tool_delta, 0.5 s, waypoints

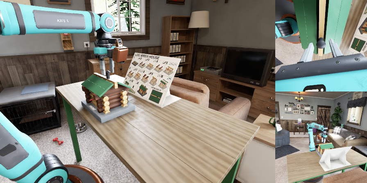R -155 179 739, 0 100 0, 58 1 81, 48. Camera 405, -1 37 93, 100 2 0

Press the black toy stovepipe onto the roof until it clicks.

R500500447500500500555
